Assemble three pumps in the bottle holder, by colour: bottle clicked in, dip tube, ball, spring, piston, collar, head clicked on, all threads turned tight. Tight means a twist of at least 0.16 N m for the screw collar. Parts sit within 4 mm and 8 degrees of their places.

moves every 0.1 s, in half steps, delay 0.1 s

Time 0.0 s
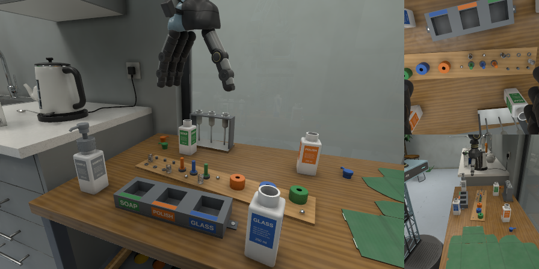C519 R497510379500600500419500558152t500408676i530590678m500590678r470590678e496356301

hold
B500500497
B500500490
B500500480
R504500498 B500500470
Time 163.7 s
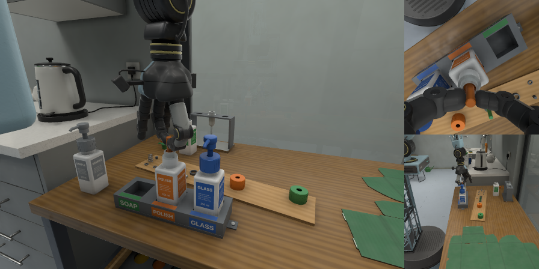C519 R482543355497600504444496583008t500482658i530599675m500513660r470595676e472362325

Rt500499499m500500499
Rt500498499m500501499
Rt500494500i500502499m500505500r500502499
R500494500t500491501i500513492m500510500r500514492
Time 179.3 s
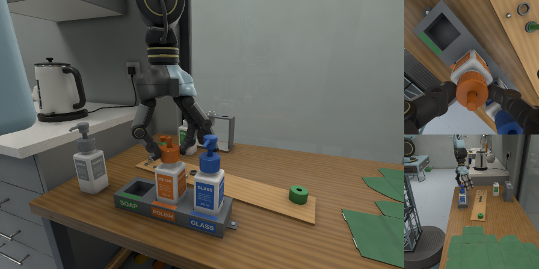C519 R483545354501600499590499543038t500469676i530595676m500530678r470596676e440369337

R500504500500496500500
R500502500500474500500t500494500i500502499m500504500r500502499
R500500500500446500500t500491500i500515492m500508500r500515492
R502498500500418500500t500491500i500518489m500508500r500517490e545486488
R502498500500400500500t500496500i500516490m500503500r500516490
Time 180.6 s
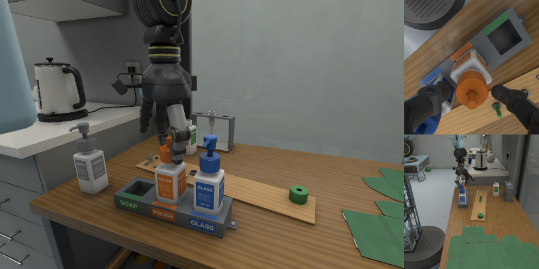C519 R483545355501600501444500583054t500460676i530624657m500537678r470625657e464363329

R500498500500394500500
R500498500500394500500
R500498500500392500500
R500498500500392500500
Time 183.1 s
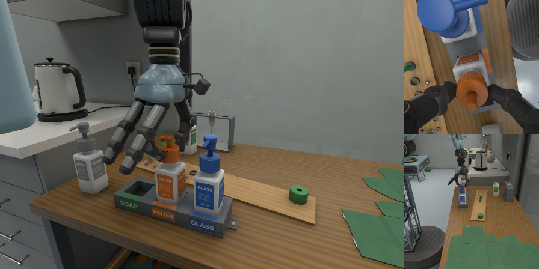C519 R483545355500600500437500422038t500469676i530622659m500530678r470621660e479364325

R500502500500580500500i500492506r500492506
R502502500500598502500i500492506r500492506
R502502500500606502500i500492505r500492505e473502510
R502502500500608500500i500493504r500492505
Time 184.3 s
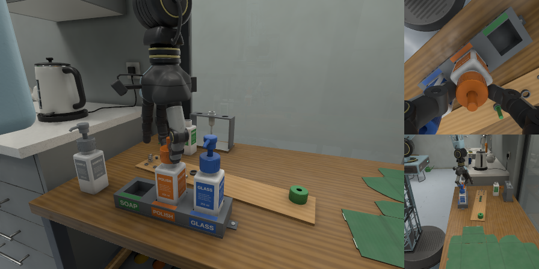C519 R483545354500600501463500593037t500469676i530597675m500529678r470597675e463364330

R498504498498608500500
R500504498498608500500
R500504500500608500500
R500504498500606500500
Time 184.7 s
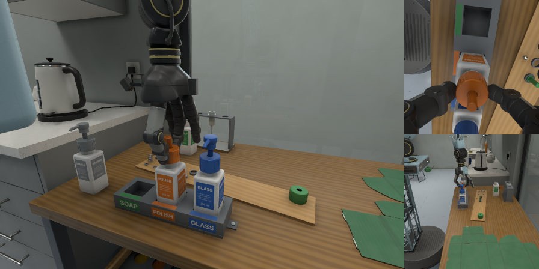C519 R483545354500600500539500592037t500469675i530595676m500529678r470596676e452366334

R500504498500592500500
R500504500500572500500
R500504500500540500500
R500504500500514500500
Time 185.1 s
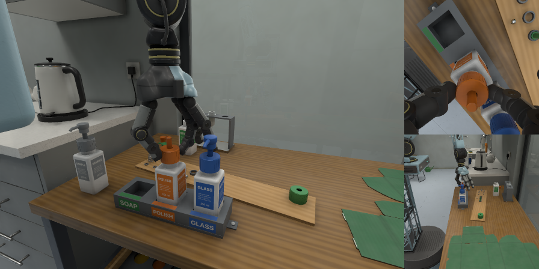C519 R483545354500600500587500549037t500469675i530595676m500529678r470596676e444368336

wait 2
Rt500505499m500491498
Rt500501500m500499500
Rt500499500m500501500
hold
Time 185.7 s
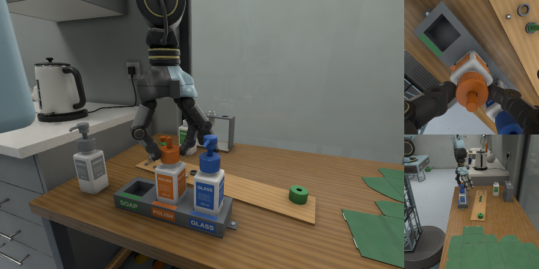C519 R483546354500600500590500543039t500468676i530595676m500530678r470596676e443369337

R500504500t500499500m500501500
R500502500500494500500t500499500
R500500500500474500500t500495500i500502499m500505500r500502499
R502500500500448500500t500492500i500515492m500507500r500515492e522494495
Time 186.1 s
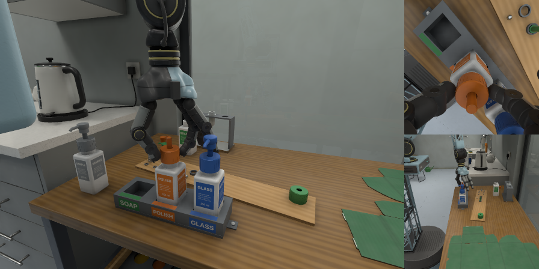C519 R483546354500600500587500549043t500466676i530595676m500532678r470596676e444369337

R502498500500420500500t500494500i500519489m500505500r500520488
R502498500500400500500t500497500i500519488r500520487
R502496500500392500500i500515489r500514489
R502498500500392500500i500511491r500509492
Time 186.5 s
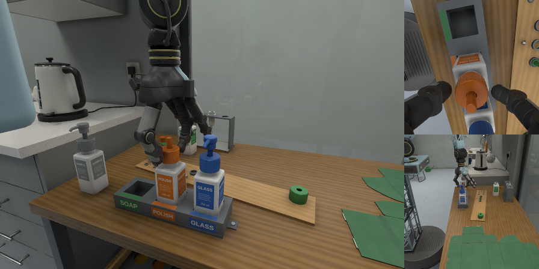C519 R483546354500600500547500588053t500461676i530615665m500537678r470617664e451367335

R500498502500392500500r500505495
R502498502500392500500i500504497r500503497
R500498502500394500500r500502498e531494488
R500498502500394500500
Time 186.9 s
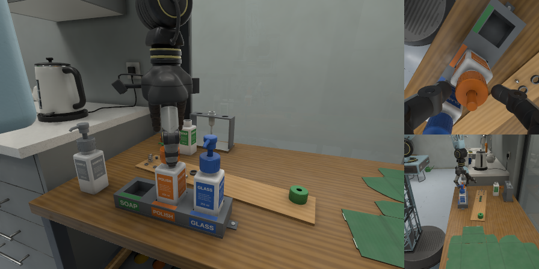C519 R483545355500600500462500592053t500461676i530625657m500537678r470624657e463364331

R498498502500394498500
R500498500500392498500
R500498500500392500500
R500496500500394500500
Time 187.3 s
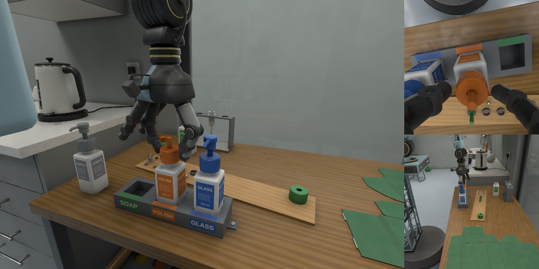C519 R483545355500600500412500547053t500461676i530625657m500537678r470624657e467364329

R500496500500394500500
R498498500500394500500
R500498500500394500500e525498493
R500498498500396500500
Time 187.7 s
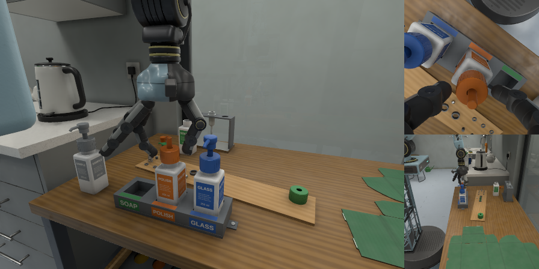C519 R483544355500600500404500472054t500461676i530625657m500537678r470624657e474363326

R498498498500410500500
R500500498500430500500
R502500500500462500500
R500500500
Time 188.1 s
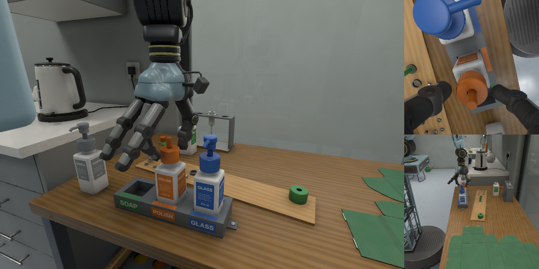C519 R483544355500600500437500422054t500461676i530625657m500537678r470624657e478363325

R500500500500500500500
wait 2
Rt500503500m500496500
R500502500t500505500m500495500
R500504500m500495500
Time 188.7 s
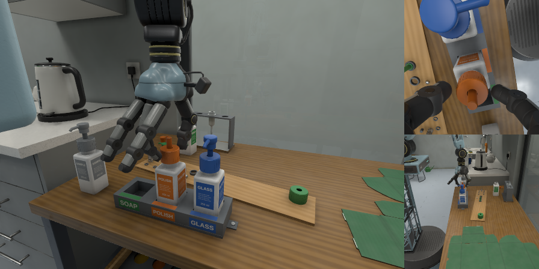C519 R483544355500600500438500421051t500462676i530625657m500536678r470624657e479363325

R500504500t500505500m500495500
Rt500505500m500495500
R500502500t500505500m500495500
Rt500505500m500499500
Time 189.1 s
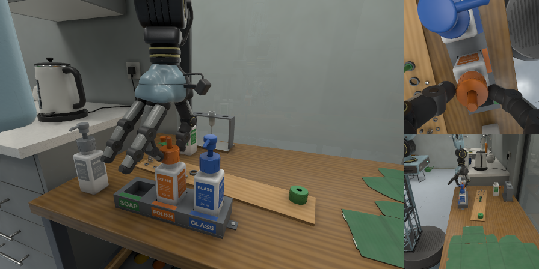C519 R483545355500600500438500421039t500468676i530625657m500530678r470624657e479364325

R500502500t500505500
R500502500t500503499m500493498r500499501
R500504500500504500500t500506498i500496504m500485496r500497503
R500504500500526500500t500510497i500491507m500480494r500494505
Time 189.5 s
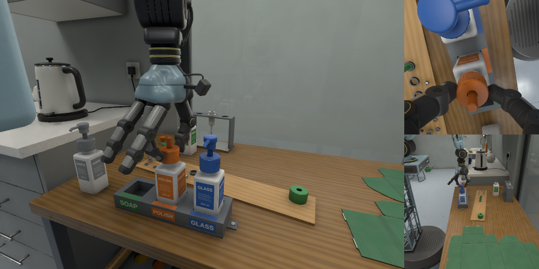C519 R483545355500600500438500422036t500470676i530624657m500530678r470624657e479364325

R500502500500552500500t500510497i500491507r500492506
R500502500500580500500t500511497i500492506r500492506
R500504500500600500500i500492506r500492506
R502504500500608500500i500492505r500492505
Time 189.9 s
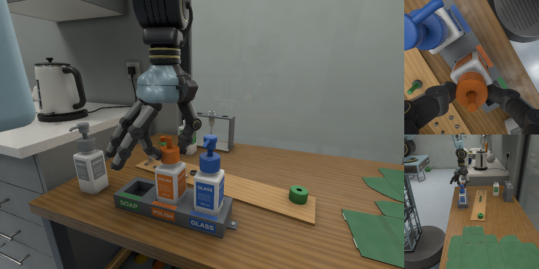C519 R483545355500600500411500454035t500470676i530614666m500528678r470615664e477364326

R502502500500610500500i500492505r500492505e465502513
R500504500500610500500i500492505r500492505
R500504498500610500500i500492505r500493504
R500504498500610500500i500493504r500493504
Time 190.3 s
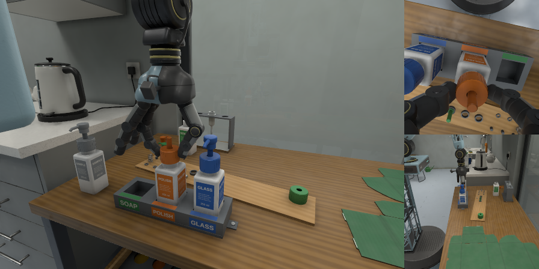C519 R483545355500600500405500530034t500470676i530604672m500528678r470605670e471364328

R500504498500610500500i500496502r500493504
R500504498500610500500
R500504498500610500500i500498501r500494503e462508515
R500504498500610500500
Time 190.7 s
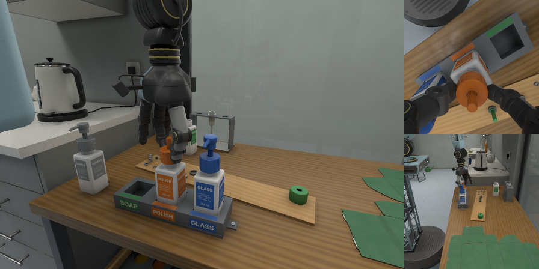C519 R483545354500600500453500589034t500470675i530599675m500528678r470598674e465364330

R500504498500610500500
R500504498500610502500e452512519
R500504498500610502500
R500504498498610500500
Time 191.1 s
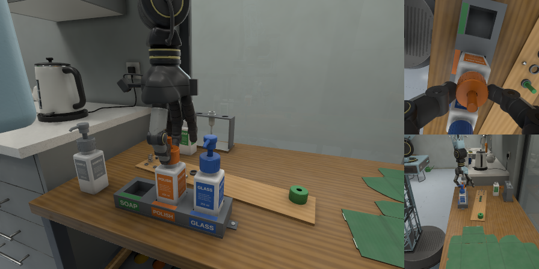C519 R483546354500600501529499596034t500470675i530598676m500528678r470595676e456365333

R500504498498606500500
R500504500500592500500
R500504498500572500500
R500504498500542500500
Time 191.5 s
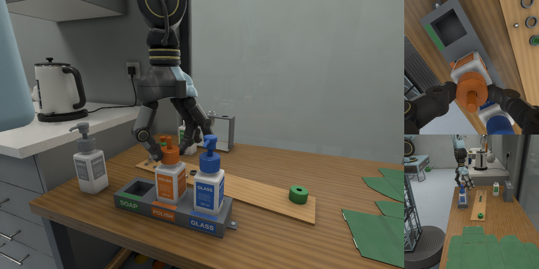C519 R483546354500600500584500554034t500470675i530598676m500528678r470595676e445368336

R500504500500516500500
hold
hold
R500506500t500505499m500491498
